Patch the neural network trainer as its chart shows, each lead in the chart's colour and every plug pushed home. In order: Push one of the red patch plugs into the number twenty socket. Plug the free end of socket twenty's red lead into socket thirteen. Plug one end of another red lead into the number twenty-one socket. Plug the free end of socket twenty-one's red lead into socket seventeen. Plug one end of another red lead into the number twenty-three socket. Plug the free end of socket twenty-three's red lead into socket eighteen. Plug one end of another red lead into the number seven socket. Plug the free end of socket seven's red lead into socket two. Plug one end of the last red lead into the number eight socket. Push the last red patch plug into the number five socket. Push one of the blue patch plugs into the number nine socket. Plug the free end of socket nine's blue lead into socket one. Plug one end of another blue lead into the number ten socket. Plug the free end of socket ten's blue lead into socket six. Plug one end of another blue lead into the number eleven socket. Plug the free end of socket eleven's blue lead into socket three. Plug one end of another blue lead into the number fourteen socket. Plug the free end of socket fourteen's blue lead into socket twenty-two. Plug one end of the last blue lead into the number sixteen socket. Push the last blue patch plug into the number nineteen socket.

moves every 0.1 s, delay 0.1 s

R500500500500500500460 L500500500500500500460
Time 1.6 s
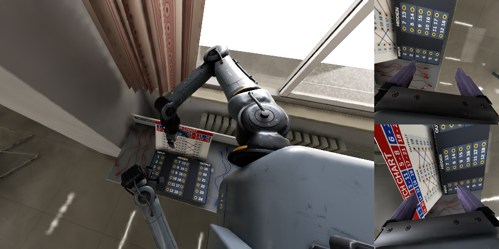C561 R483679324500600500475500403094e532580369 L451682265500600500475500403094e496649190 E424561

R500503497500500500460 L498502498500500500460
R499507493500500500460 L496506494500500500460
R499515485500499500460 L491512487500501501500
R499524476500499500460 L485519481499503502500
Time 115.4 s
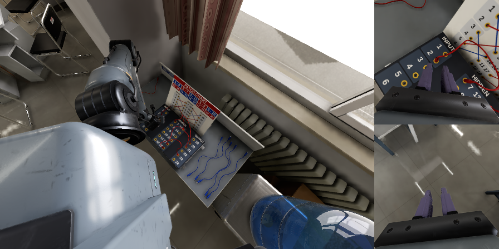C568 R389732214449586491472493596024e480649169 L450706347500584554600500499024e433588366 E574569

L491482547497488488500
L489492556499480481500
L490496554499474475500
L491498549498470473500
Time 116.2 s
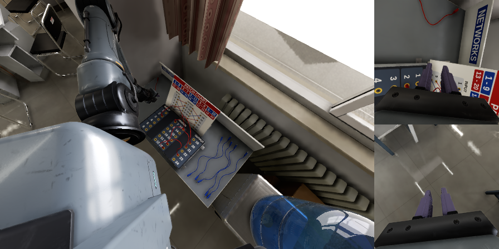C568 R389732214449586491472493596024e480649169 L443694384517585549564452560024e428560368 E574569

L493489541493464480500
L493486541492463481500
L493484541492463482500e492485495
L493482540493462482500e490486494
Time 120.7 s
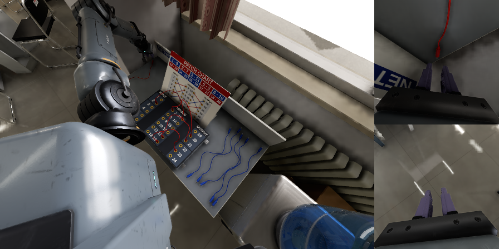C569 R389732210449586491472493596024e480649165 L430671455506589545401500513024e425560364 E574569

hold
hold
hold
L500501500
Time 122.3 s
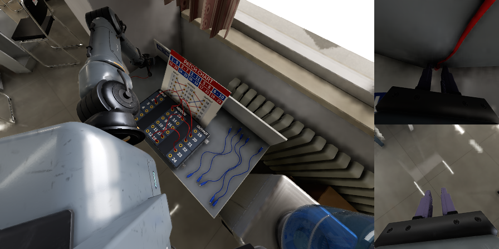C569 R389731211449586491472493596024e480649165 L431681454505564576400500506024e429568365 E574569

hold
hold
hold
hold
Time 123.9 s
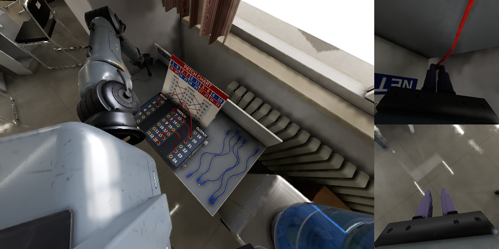C569 R391730213449586491471493595024e481650168 L431681457505564577400500506010e430570368 E574569

R500480500e500480500 L500480500e500480500
R500481500e500480500 L501481500e501481500
R500482500e500480500 L500482500e501481500
R500481500e500480500 L500481500e500481500
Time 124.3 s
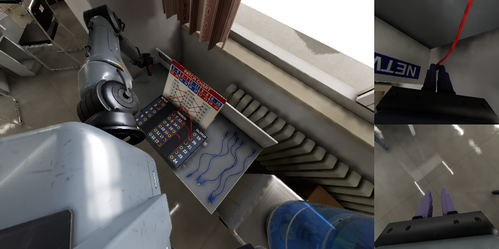C568 R390730216449586491471493596024e481650170 L431680460505564577400500507010e429569371 E574569

R500479500e500480500 L500479500e500479500
R500481500e500480500 L499480501e500480500
R500481500e500480500 L499481500e500481500
R500480500e500480500 L501480500e500480500
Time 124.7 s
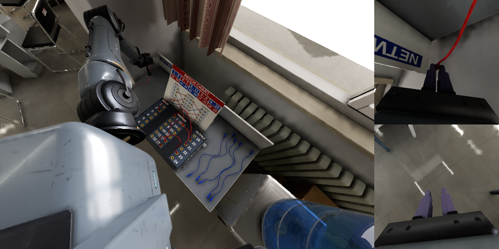C569 R388733215449586491472493596024e479653169 L430683459505564577400500507010e428571370 E574569

R500480500e500480500 L500480500e500480500
R500481500e500480500 L500481500e500480500
R500480500e500480500 L500480500e500480500
R500480500e500480500 L500480500e500480500
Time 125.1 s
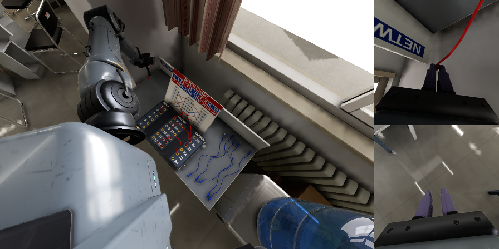C569 R392732213449586491471493596024e483651167 L433682457505564577400500506010e431570368 E574569

R500481500e500480500 L500481500e500480500
R500481500e500480501 L500481500e501481500
R500482500e500480501 L500482500e502482500
R500486500e499480503 L500486500e503485501
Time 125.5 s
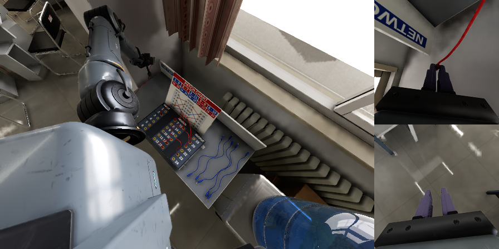C569 R394731211449586491471493596024e485651166 L434681455505564577400500506010e432569366 E574569

R500491500e499486502 L500491500e502491500
Re500495501
hold
hold
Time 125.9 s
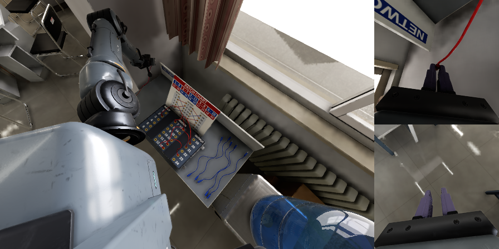C568 R389733214449586491472493596024e480649169 L431683458505564577400500507010e430570369 E574569

hold
hold
L499498495
L497496488
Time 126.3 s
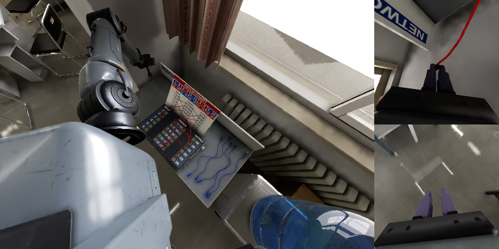C569 R390737212449586491471493595024e480654167 L430687455505564577400500506010e429574367 E574569

L493492478500502501500
L491489468500505503500
L490487457500513509500
L492487451500522515500
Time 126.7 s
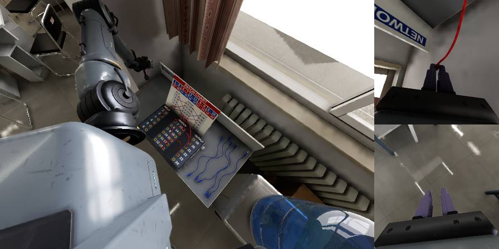C569 R389737212449586491471493595024e480654167 L427683444507564576401496512010e424567365 E574569

L494489453500528519500
L497492458501532521500
L501494462502534522500
L503495466503535522500
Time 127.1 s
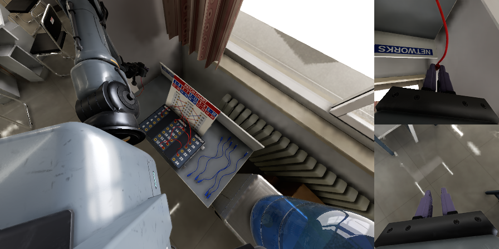C569 R390737212449586491471493595024e480654167 L425678423519568571421468552010e421557363 E574569

L504497467504535521500
L505497467506535520500
L507498467508535520500
L509498468509535519500
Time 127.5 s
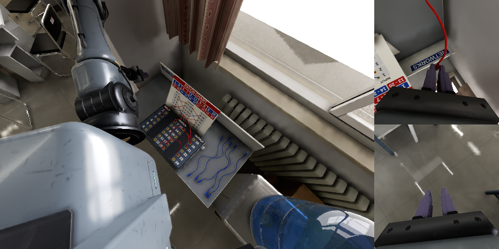C569 R389737212449586491471493595024e480654167 L427677409532571563471445578010e423555364 E574569

L511499468509535518500
L512499468510535518500
L513499469512535517500
L514499469513535516500
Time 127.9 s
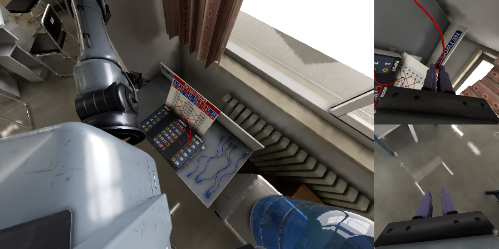C569 R390737212449586491471493595024e480654167 L432676394543573553529433568010e425555364 E574569

L515499468514534516500
L516499468515534515500
L517499467515534514500
L517499467516533514500
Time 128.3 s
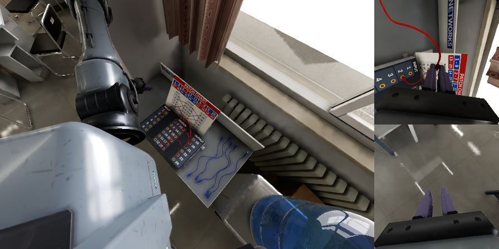C569 R390737212449586491471493595024e480654167 L439676380551574544571435527010e426556365 E574569

L519500466517532513500
L520500466518532513500
L521500466518532513500
L521500467518531513500
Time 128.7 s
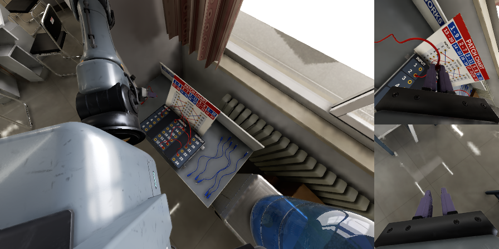C569 R390737212449586491471493595024e480654167 L447675365555574538583452472010e426558365 E574569

L522500466519530512500
L524503464519528511500
L525513462518526511500
L526524463516523511500
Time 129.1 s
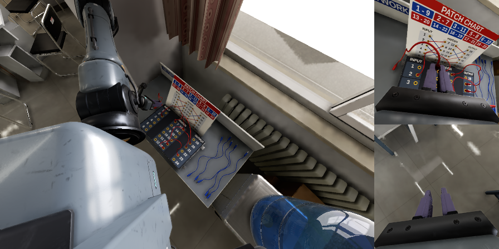C569 R389737212449586491471493595024e480654167 L457677349557575534567481428010e427563366 E574569

L523537468511517509500
L518548475507511506500
L511555484504505503500
L506556490e511552488
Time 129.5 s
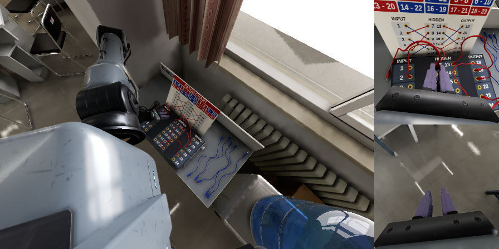C569 R390737212449586491471493595024e480654167 L466695336556576532550500413010e428586365 E574569

L503550495
L501542498
L499529499
L499517499
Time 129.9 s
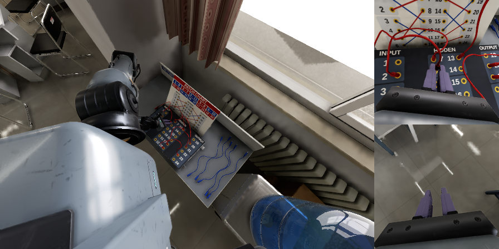C568 R389732214449586491472493596024e480649169 L468711336556576532550500413010e432601361 E574569

L499507500
hold
hold
L500500500
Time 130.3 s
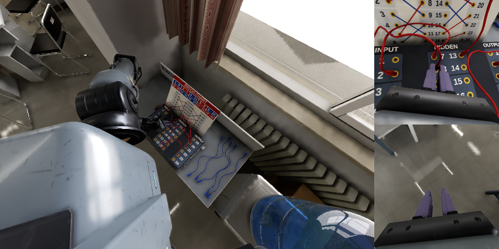C568 R389732214449586491472493596024e480649169 L468714336556576532550500413010e432604360 E574569

hold
hold
L500502500
L500505500
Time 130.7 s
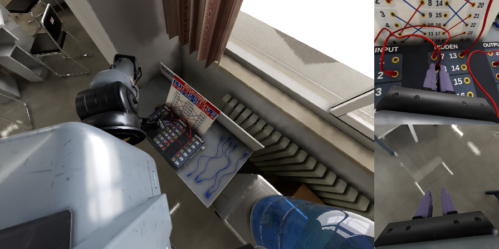C568 R389732214449586491472493596024e480649169 L468714336556576532550500413010e432604360 E574569

L500505500
L500504500
L500504500
L500504500
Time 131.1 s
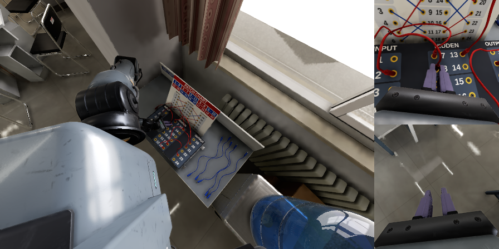C568 R389732214449586491472493596024e480649169 L468717336556576532550500413010e433605359 E574569

L500504500
L500503500
hold
L500502500
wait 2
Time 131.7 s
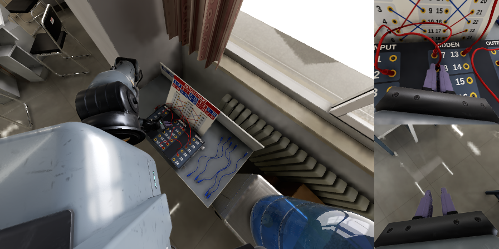C568 R389732214449586491472493596024e480649169 L468718336556576533550500413009e433607358 E574569

L500507500499500501500
L499512499499500502500
L499514498499500503500
L498516497
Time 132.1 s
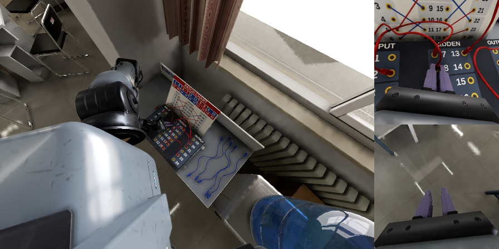C568 R389732214449586491472493596024e480649169 L468719336556576532550500413009e433607358 E574569

L498514497
L498514497498501504500
hold
hold
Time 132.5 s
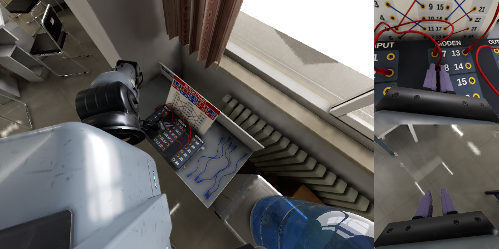C568 R389733215449586491472493596024e480649169 L468720336557576532550500413010e433609357 E574569

L499507499499500503500
L500501500500500502514
L500500500
hold
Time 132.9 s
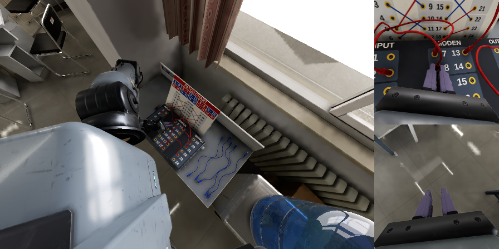C569 R389737212449586491471493595024e480654167 L467724334556576533550500414010e432613355 E574569

hold
hold
hold
hold
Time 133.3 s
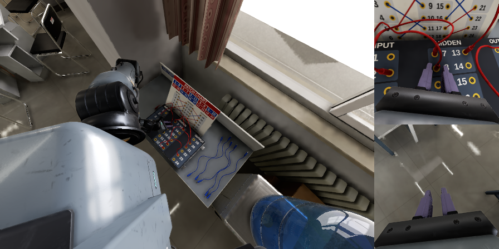C568 R389732214449586491472493596024e480649169 L468720336556577532550501413024e433608358 E574569

hold
L497495498
L493489496499500501500
L486481493497501504500
L482472491496501507500
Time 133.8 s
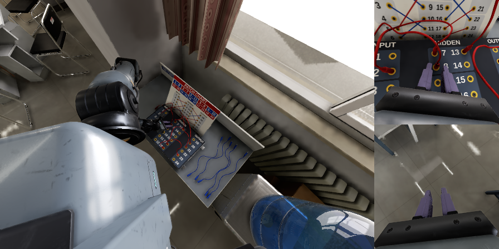C568 R389732214449586491472493596024e480649169 L467719335555577532550501413024e432606358 E574569

L480461492494500510500
L478455496493501511500
L475464513492505505500
L472479530491509498500
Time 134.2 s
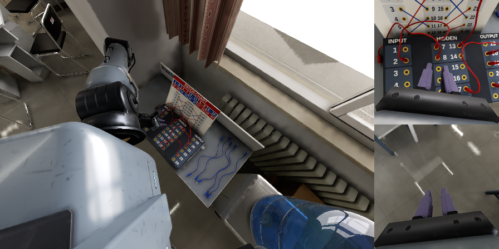C568 R389732214449586491472493596024e480649169 L458702332544587525549500413024e429587366 E574569

L473492538487512497500
L475500538483514500500
L475505540480511505500
R500500500 L474508542479507511500
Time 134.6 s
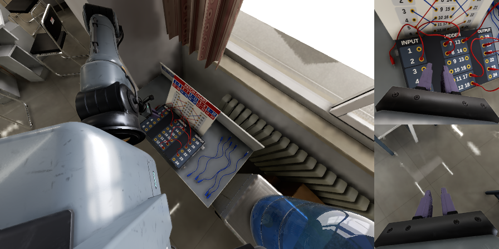C568 R389732214449586491472493596024e480649169 L448696344547588504536485408024e427565368 E574569

L474512544480501516500
L474518544482495519500
L477527538485491519500
L480535531488489517500
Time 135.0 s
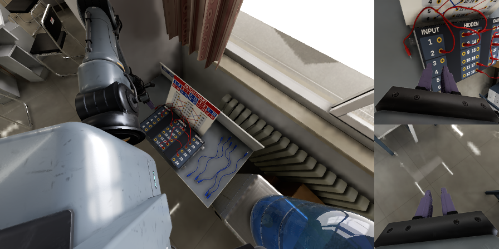C568 R389732214449586491472493596024e480649169 L434702366527592472538463415024e428563369 E574569

L484537522492491512500
L488533514496495507500
L492524507499498504500
L496515503
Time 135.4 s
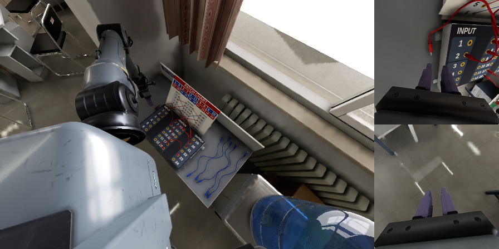C568 R389732214449586491472493596024e480649169 L427716377514591462556461427024e431581368 E574569

L498507502
hold
L500501500
hold
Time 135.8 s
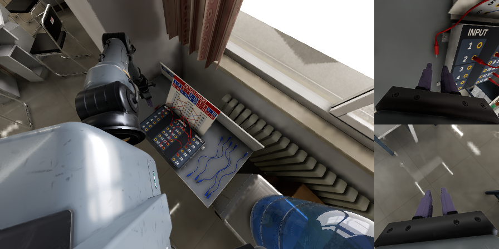C568 R389732214449586491472493596024e480649169 L426720378513592462557462427024e431586367 E574569

L501501500500499501500
L503504501499496505500
L506507502497493511500
L509511502496489517500
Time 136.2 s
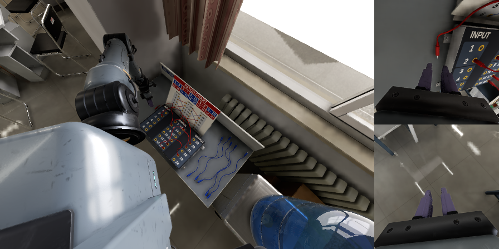C568 R389732214449586491472493596024e480649169 L426721379510592461562464430024e432587367 E574569

L512514503495486521500
L512514503495485523500
L512514503495485524500e538539488
L509513502496486521500
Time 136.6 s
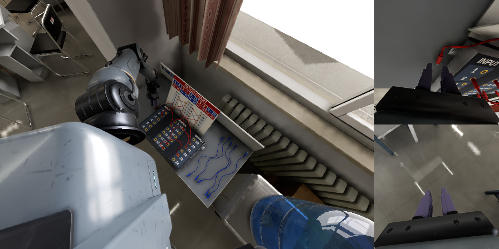C568 R389732214449586491472493596024e480649169 L431727380490589455584483448024e441597365 E574569

L507511502497489516500
L502509501498494510500
L502507500499498505500
L500505500
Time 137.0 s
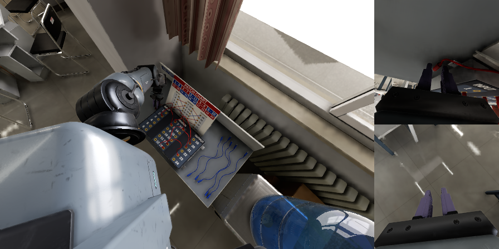C568 R389732214449586491472493596024e480649169 L434731380479583449592499461024e453614356 E574569

L499504500500500500476
L499503500
hold
hold
